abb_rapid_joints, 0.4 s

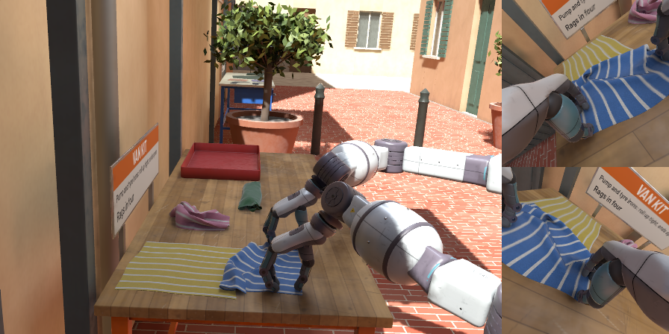R joints 123 45 -84 104 56 -76 63, 842 -151 871, 1 0 -100, 100 -3 1, 35, tips 21 31 153, 30 86 154, 6 86 154. L joints 117 38 -75 100 52 -80 57, 854 92 871, 1 0 -100, -100 6 -1, 34, tips 21 -31 153, 30 -86 154, 6 -86 154. Torso joints 271. Base. Camera 964 1219 1459, -1 -97 -26, -100 -1 4
T_ROB_R: MoveAbsJ [123.2,45.0,-83.8,103.6,55.7,-76.1,62.9], vmax, fine, tool0;
T_ROB_R: g_MoveTo 34.6;
T_ROB_R: Set_thumb [21.1,31.2,153.2];
T_ROB_R: Set_index [29.9,86.0,154.2];
T_ROB_R: Set_middle [6.0,86.3,154.0];
T_ROB_L: MoveAbsJ [116.6,38.1,-74.8,100.2,52.4,-79.7,57.3], vmax, fine, tool0;
T_ROB_L: g_MoveTo 34.4;
T_ROB_L: Set_thumb [21.2,-30.8,152.9];
T_ROB_L: Set_index [29.9,-85.5,154.4];
T_ROB_L: Set_middle [5.8,-85.7,154.2];
Set_torso [270.6];
Set_base [0.0,0.0,0.0];

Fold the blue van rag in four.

T_ROB_R: MoveAbsJ [123.0,44.7,-83.8,102.9,55.5,-75.7,62.6], vmax, fine, tool0;
T_ROB_R: g_MoveTo 0.0;
T_ROB_R: Set_thumb [24.2,58.5,145.7];
T_ROB_R: Set_index [29.9,67.9,150.0];
T_ROB_R: Set_middle [6.0,76.2,151.9];
T_ROB_L: MoveAbsJ [116.5,37.9,-74.8,99.6,52.2,-79.4,57.0], vmax, fine, tool0;
T_ROB_L: g_MoveTo 0.0;
T_ROB_L: Set_thumb [23.4,-58.3,145.5];
T_ROB_L: Set_index [29.9,-67.8,150.1];
T_ROB_L: Set_middle [5.8,-75.8,152.2];
Set_base [0.0,-0.2,0.0];
